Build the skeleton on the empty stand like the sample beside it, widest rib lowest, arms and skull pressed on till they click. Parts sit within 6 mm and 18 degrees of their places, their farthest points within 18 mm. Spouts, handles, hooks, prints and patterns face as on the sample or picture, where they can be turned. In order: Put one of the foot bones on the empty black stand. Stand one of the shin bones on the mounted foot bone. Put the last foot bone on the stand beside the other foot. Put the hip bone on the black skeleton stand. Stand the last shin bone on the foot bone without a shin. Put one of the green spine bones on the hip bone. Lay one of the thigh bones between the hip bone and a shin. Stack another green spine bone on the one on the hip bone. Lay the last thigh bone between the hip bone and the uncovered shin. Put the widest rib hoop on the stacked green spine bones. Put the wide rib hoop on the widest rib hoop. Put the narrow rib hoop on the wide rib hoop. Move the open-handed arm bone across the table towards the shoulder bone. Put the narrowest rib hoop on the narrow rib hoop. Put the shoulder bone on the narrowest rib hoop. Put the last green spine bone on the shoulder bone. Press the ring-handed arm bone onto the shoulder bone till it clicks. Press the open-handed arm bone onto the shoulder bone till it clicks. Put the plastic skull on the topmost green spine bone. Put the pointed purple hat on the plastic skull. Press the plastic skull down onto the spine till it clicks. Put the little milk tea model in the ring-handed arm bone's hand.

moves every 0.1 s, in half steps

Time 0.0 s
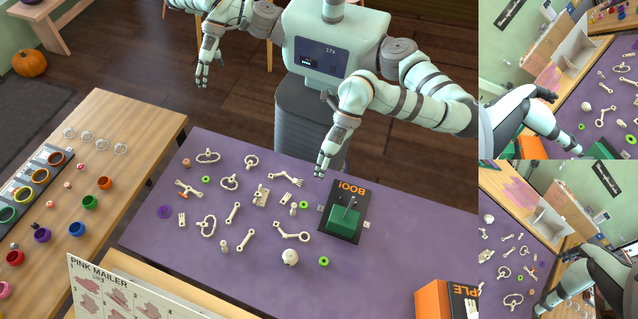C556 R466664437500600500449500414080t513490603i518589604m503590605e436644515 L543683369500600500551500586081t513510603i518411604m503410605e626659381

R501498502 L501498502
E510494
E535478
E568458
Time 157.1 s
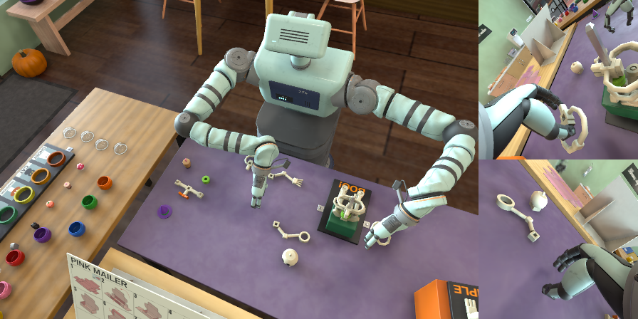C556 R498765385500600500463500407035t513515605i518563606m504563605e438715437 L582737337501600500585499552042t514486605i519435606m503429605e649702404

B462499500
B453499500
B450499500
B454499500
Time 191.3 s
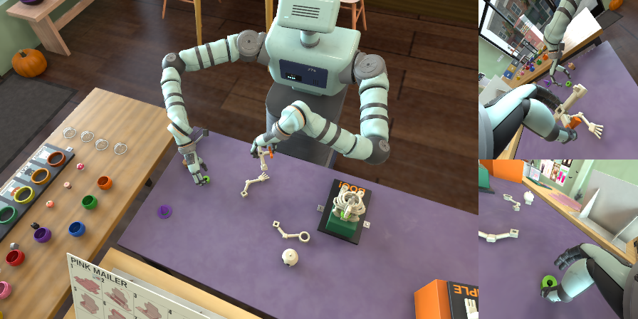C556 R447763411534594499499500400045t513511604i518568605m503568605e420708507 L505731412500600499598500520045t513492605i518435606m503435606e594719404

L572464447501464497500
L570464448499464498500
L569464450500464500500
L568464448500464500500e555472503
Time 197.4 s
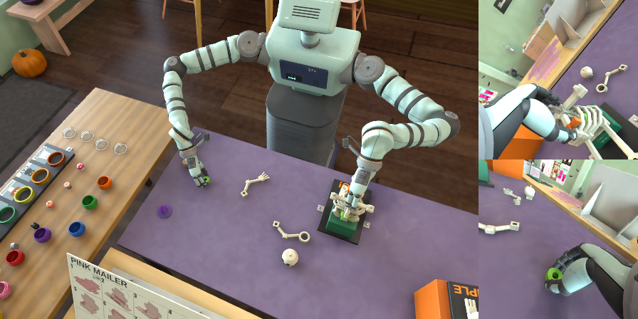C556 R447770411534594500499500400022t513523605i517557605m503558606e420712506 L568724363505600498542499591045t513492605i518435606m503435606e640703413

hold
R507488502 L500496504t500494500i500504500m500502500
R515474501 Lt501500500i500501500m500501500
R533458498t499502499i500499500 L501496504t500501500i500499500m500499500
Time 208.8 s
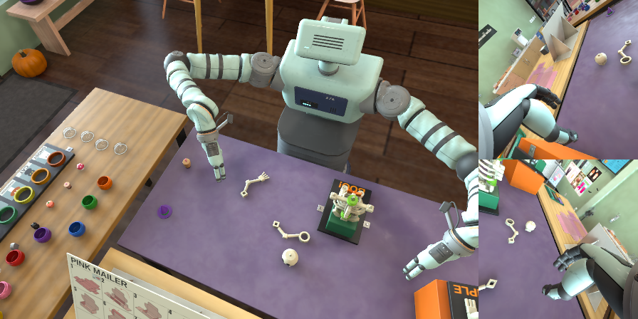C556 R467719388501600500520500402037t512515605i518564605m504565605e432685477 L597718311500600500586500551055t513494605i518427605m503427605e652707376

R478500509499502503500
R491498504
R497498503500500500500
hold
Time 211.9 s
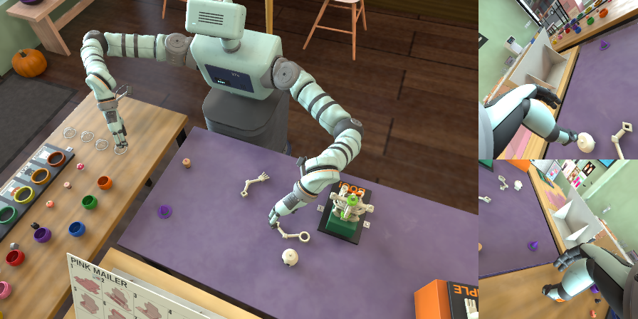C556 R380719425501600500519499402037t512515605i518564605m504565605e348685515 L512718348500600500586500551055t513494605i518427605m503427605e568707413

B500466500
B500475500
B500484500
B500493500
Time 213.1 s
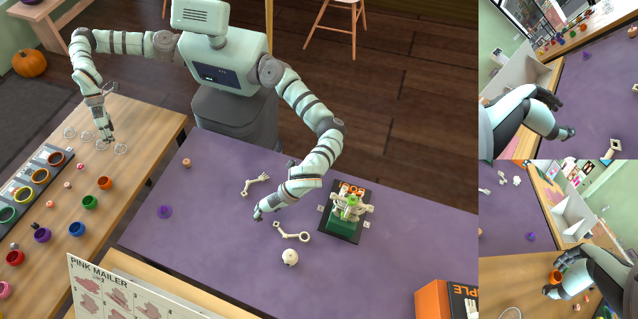C556 R370719430501600500519500402037t512515605i518564605m504565605e337685520 L504730355498600505594500534039t513487605i518435606m503435605e558713419

L509544514510532503500t500499500i500501500m500502500
L509542514511532502500t500500499
L508540514511532500500t500501500
L507540512509532501500
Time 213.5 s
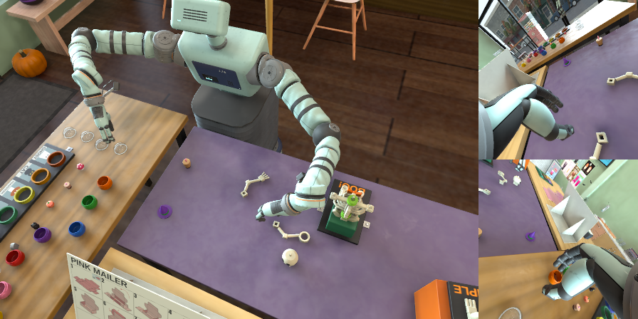C556 R370719430501600500519500402037t512515605i518564605m504565605e337685520 L507740358498599514600501509036t513485604i518436606m503437605e555717417

L509542512508532499500
L509542514510530498500
L508542514510530498500
L508546514510532498500
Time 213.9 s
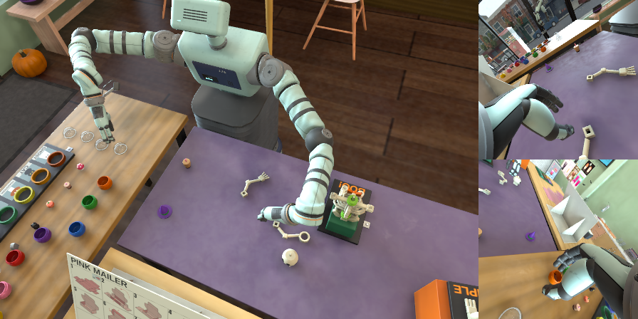C556 R370719430501600500519500402037t512515605i518564605m504565605e337685520 L509750360502598521599501485036t513485604i518436606m503437605e548719414

L508546516507528497500
L508546516505524496500
L507540512506518498500
L506532510504512499500
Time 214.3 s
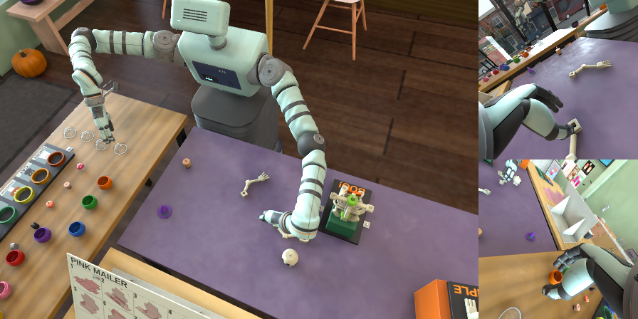C556 R370719430501600500519500402037t512515605i518564605m504565605e337685520 L511761363508596526594501467035t513485604i518436606m503437605e542722413

L503518507
L502506506
hold
hold
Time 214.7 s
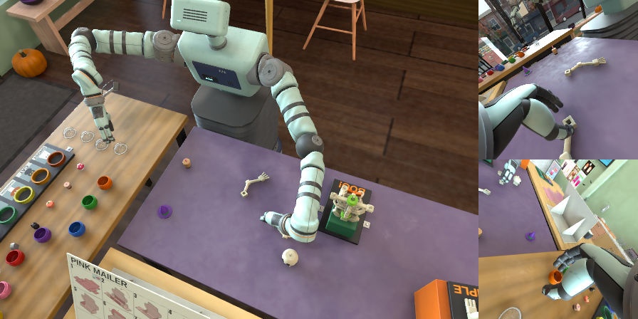C556 R370719430501600500519500402037t512515605i518564605m504565605e337685520 L511764364509596526594500465035t513485604i518436606m503437605e542723413

L499496503
hold
L501500504t500497500i500504500m500503500
L501510504t500495500i500506500m500505500
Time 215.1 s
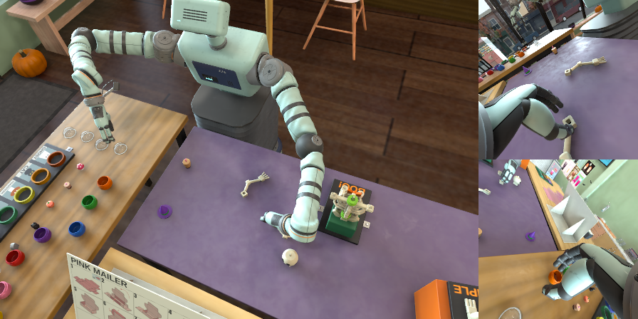C556 R370719430501600500519500402037t512515605i518564605m504565605e337685520 L511765364509596526594500465032t513483604i518438606m503438605e541723413

L501522504499500498500t500495500i500506500m500505500
L501522504t500496500m500504500
L501516504t500494499i500505499m500503499
L501510504t500499500i500501500m500501500
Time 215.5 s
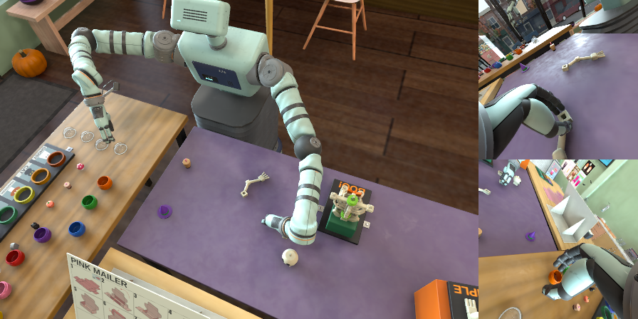C556 R370719430501600500519500402037t512515605i518564605m504565605e337685520 L511770364510596526594500465021t513477604i518445605m503443605e540726413

L501504502t500495499i500504499m500502499
Lt500501500i500499500m500500501
L500498504
Lm500499501
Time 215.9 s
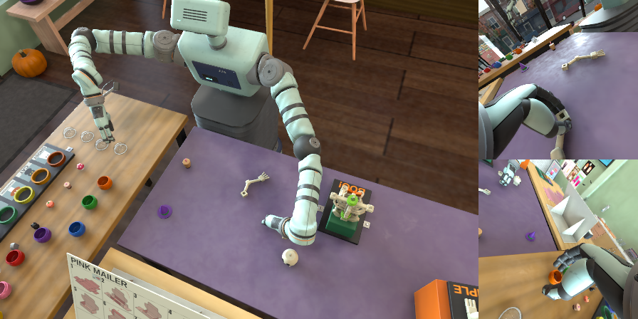C556 R370719430501600500519500402037t512515605i518564605m504565605e337685520 L511770364510596526594500465021t513478604i518444605m503445605e540726413

hold
Lt500495500i500506500m500499500
Lt502484498i500514495
Lt502484498i500514495m500511498
Lt501482497i500514495m500511497
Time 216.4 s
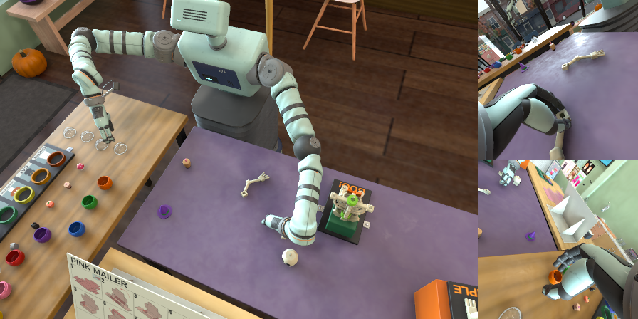C556 R370719430501600500519500402037t512515605i518564605m504565605e337685520 L511770364510596526594500465015t513475605i518447605m503446605e540726413

Lt502478494i499514495
Lt502475491i499514494
hold
Li498514494
hold
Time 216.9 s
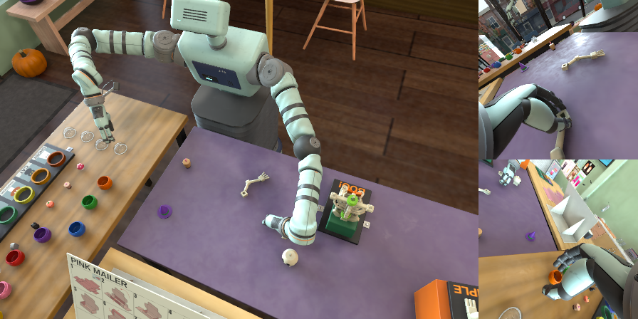C556 R370719430501600500519500402037t512515605i518564605m504565605e337685520 L511770364510596526594499465014t513475606i520448605m503447605e540726413

hold
R519494495500496500500t500494500i500506500m500505500 L496484506
R541488484497490499500t500489500i500511500m500511500 L490468508
R562484476496482500500t500484500i500515500m500515500 L480452514501490502500
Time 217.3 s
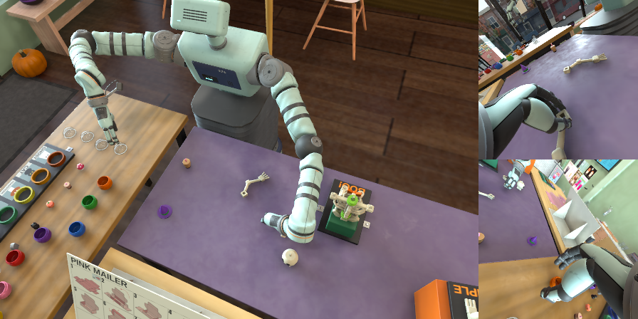C556 R376718427501600499524499403052t512507605i518572606m504572605e337685517 L510766364510596526594499466014t513475606i519448605m503448605e541725413

R577482473496474500500t500487500i500513500m500513500 L467440521501480502500
R583480470495470498500 L461436526500472500500
R582478469492466497500 L455438528500466500500
R580480469492464497500 L455442528501462502500
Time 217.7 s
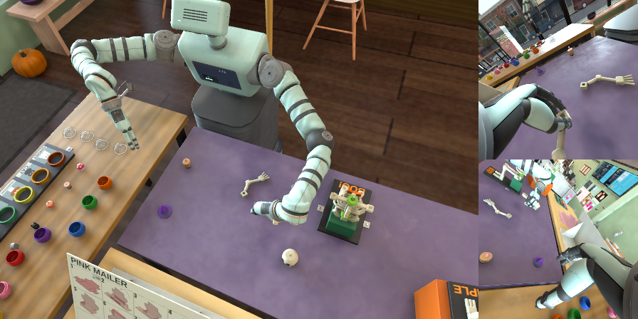C556 R394714420503600495547494412073t512497605i518583606m504582605e340686503 L500753370505596527599499488014t513475606i519448605m503448605e551723417

R577482471492464497500 L457446527501462502500
R573482472494464496500 L460450524501462502500
R571484473494464496500 L462452523501462502500
R571482473493464494500 L462454523501464502500
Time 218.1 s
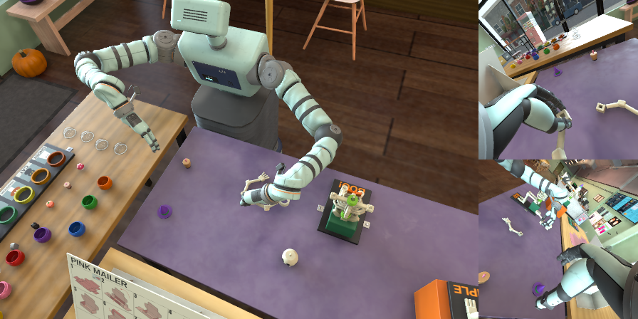C556 R409711413507600493567490426073t512497605i518583605m504582605e347689489 L492744374497596527599499513014t513475606i519448605m503448605e558721420

R573482472493464494500 L462456523501464502500
R577482471493464494500 L464456522501464502500e510490505
R580480469493466494500 L464456522501464502500e507488502
R580482467496470495500 L464458522501464502500e504482500
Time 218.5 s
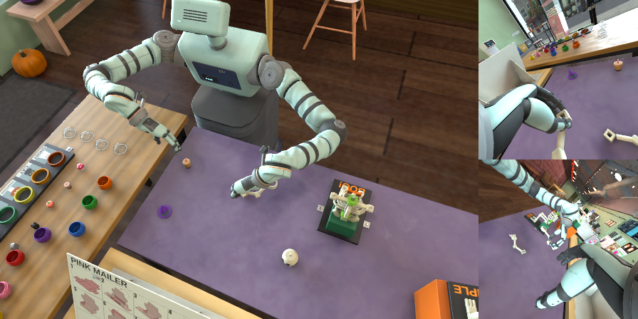C556 R428707405514599492585484450073t512497605i518583605m504582605e358691475 L483734379489596525590499543014t513475606i519448605m503448605e561717421

R575482471496474495500 L464458522500464500500
R560484479497482497500 L462456525500464500500
R542488486497488497500 L461456526501464502500
R521492494 L460454524501464502500
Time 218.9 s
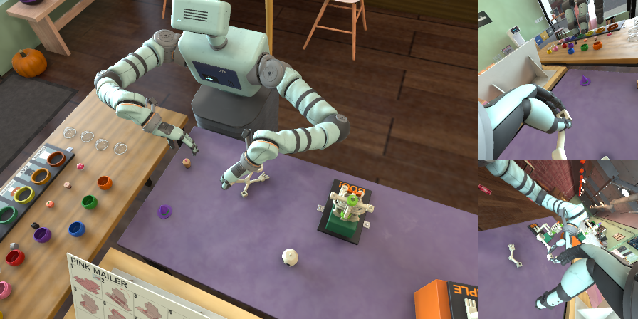C556 R440704400517598492591482462073t512497605i518583605m504582605e370691465 L475726383483596522577499563014t513475606i519448605m503448605e562710421

R508496499 L458454525500464500500
R501496502500500500500 L455450528500462500500
R499496503 L454448530500464500500
L453448529501468502500
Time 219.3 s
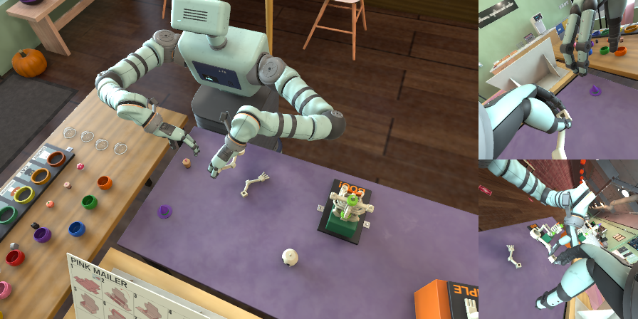C556 R441704400517598493591481463073t512497605i518583605m504582605e371691464 L464715389477596516554499584014t513475606i519448605m503448605e556701417

L454450526501470502500
L462456523500478500500
L469466520500486500500
L482478513501492502500
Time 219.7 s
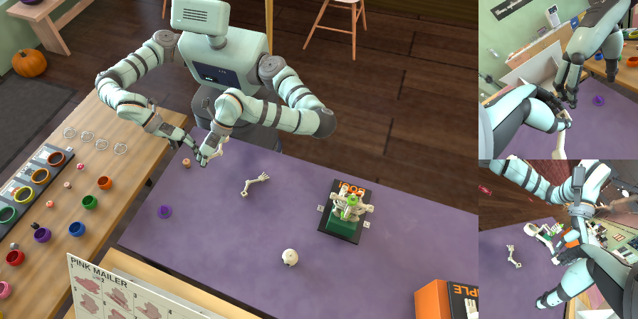C556 R441704400517598492591481462073t512497605i518583605m504582605e371691464 L457708392475596512542499591014t513475606i519448605m503448605e547694413

hold
L499494503
hold
hold
hold
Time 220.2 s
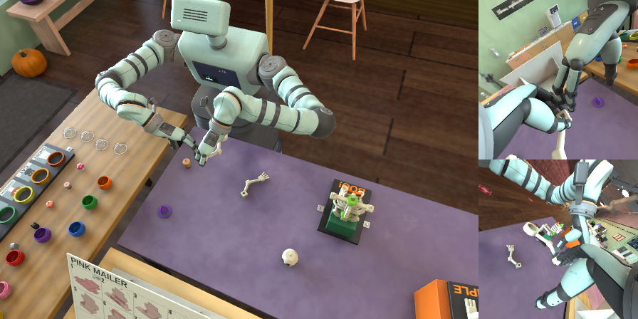C556 R441704400517598492591481462073t512497605i518583605m504582605e371691464 L456706393474596512541499591014t513475606i519448604m503448605e546693413

L500498504499500498500
hold
R498498505 L499496503
R496498506
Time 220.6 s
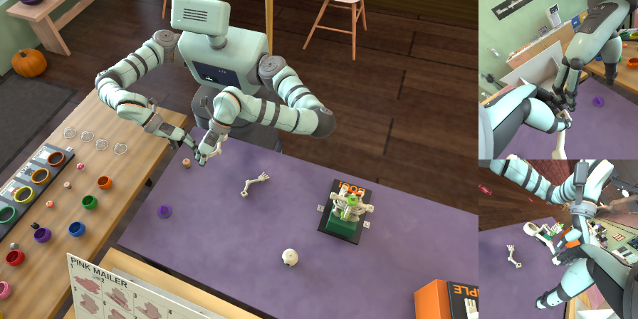C556 R441704400517598492591481462073t512497605i518583605m504582605e371691464 L456707393475596512541499591014t513475606i519448604m503448605e546693413

R497496503
hold
hold
hold
B499503500
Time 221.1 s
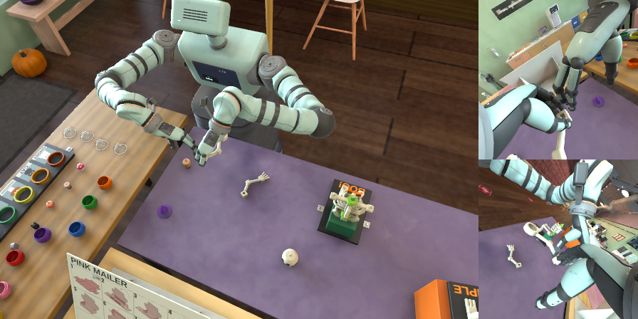C556 R441704400517598492591481462073t512497605i518583605m504582605e371691465 L456707393475596512541499591014t513475606i519448604m503448605e546693413

B499511500
B498520500
B497528500
B496535500
